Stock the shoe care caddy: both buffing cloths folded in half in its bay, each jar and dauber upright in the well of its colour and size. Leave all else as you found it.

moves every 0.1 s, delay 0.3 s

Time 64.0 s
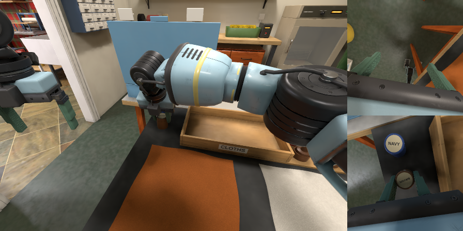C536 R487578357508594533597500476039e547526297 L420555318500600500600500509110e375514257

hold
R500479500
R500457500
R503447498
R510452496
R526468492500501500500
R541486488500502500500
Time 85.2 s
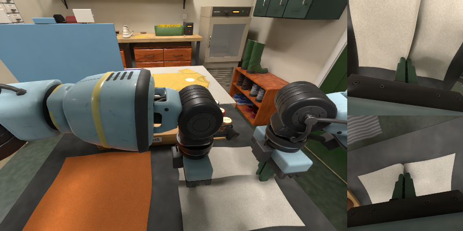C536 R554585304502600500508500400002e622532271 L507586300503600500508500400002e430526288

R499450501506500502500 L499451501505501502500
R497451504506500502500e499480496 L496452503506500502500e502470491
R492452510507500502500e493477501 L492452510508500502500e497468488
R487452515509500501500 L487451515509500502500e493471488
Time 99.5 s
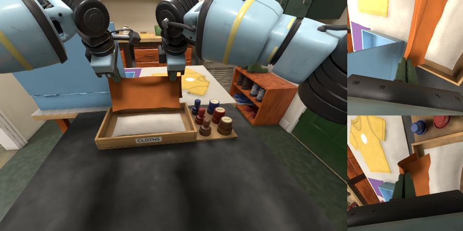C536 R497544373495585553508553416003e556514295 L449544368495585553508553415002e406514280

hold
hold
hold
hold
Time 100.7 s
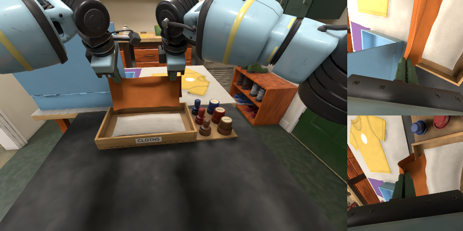C536 R497544373495585553508553416003e556514295 L449544368495585553508553415002e406514280

R501524489 L501524489
R503518480 L502517480
R503515476 L502516476
R503515476498500500500 L502516476498499499500
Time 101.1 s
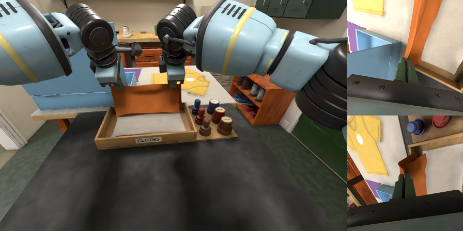C536 R497552373495585553508553416003e558518296 L449553368495585552508553415002e404518280

R503516476496500499500 L502517476497499499500
R503517477496500499500 L502517476496500500500
R502519477496500500500e509502500 L502518476495500500500
R503521479496500500500 L503520478496500500500
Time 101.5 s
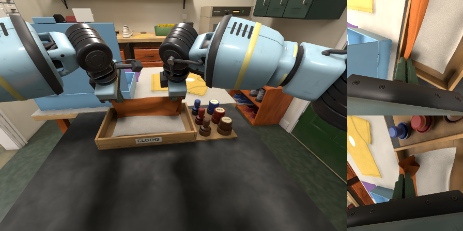C536 R498560364495585552508553415003e566520297 L450560359495585552508553415002e397520278

R502522480496500500500 L502523481496500500500
R502524483496500499500 L501525483496500499500e494506498
R502523486497500499500 L501523486497500499500e494507498
R501514491498500500500 L501514492e497504499
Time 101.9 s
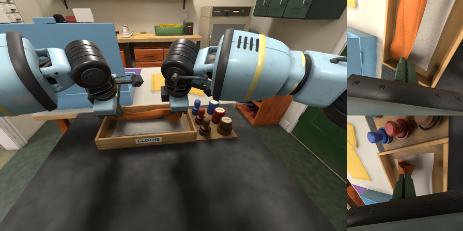C536 R499568354495588548508548413003e571522296 L451568349495588547509548413002e393522276

R500505497 Le499503500
L500499500
R500500500
hold
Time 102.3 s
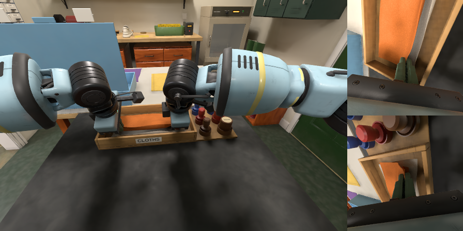C536 R499577348496590544509544411003e573525297 L451577343496590544509544411002e391525275

hold
R500500500500500500515 L500500500500500500516
hold
hold
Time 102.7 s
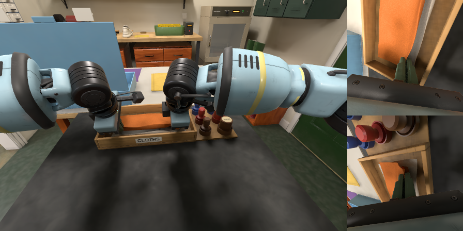C536 R499576348495590544509544411003e573525297 L451577343496590544509544411002e391525275

hold
R501494498 L500494498
R501482494 L501482494
R501469490498500500500 L502468489498500500500
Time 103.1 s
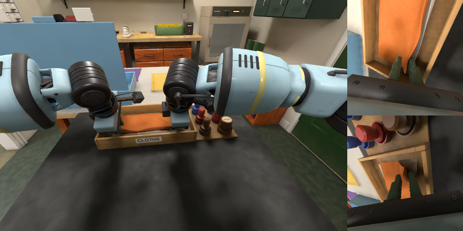C536 R499576348495590544509544411018e573525297 L451577343496590544509544411018e391525275

R502460486494500499500 L502460485493500500500
R505460485491497498507 L502460484491499499506e505478496
R508470485491492496500 L502470484492495497500
R512480486493488495514 L502480485493491496508
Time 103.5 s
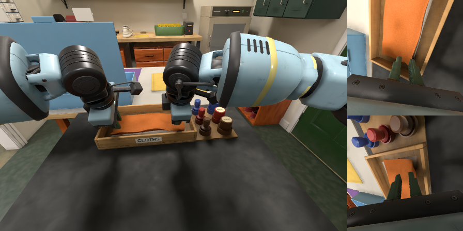C536 R500567345496591542509542410018e574521296 L452567340496591542509542410018e390522274

R513486486495485494500 L502487486494488495500
R514489487496483494509 L502488486495487495509
R515489486496482495500 L502489485496487495500
R516489486496482494508e514493494 L502489484496487495508
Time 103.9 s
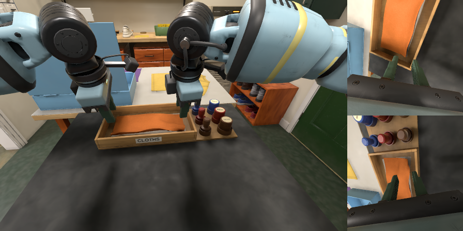C536 R504555338496595531523531408032e575515294 L452556333497595531519531407032e392515273

R516490486497483494500 L502489484495487495500
R515490486496483494508 L502489484495487495508
R515490486496483494500 L502490485495487495500
R515489486496483494509 L503489485496487495509
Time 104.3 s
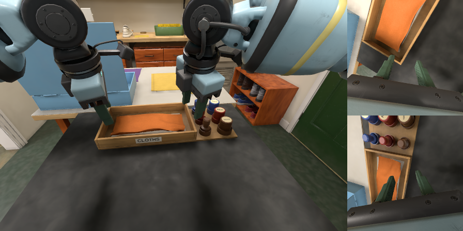C536 R510550332497597525549523416049e580513292 L453551327499597525539523411049e391513272

R516489486496483494500 L503489484496487495500e497492494
R516490486496483495508 L503489484496488495508
R516489486496483495500 L503489484495488495500
R516489486496483494508 L503489485495487495508
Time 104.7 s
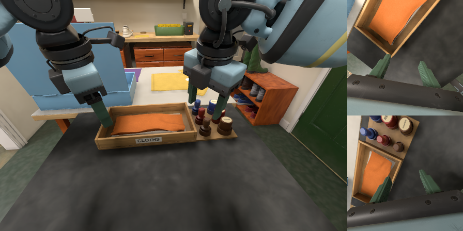C536 R516546326500598519570514430066e585511290 L454546320503598518558514419066e390511270

R516489486496483494500 L502489485495487495500
R513491489497486495500 L502491487496490496500
R507496494498493497500 L501495493498495498500
R502499499499498499500
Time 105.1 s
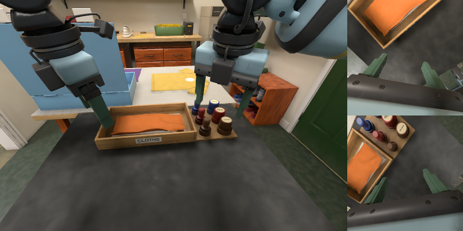C536 R523541320504599514587504450082e589510288 L456542313507599513573504431082e389508268

hold
hold
hold
hold
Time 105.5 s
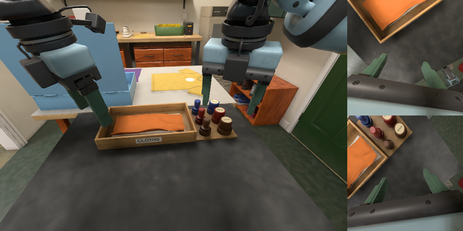C536 R526540318506599513591500459082e591510287 L456540311509599511577500436082e388507267

hold
hold
hold
hold
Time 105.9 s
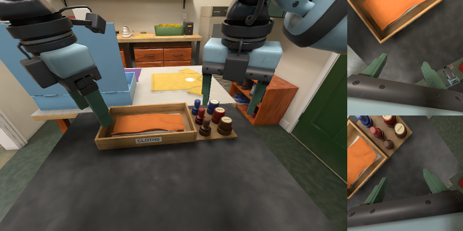C536 R526540318506599512591500459082e591510287 L456540311509599511577500436082e388507267

hold
hold
hold
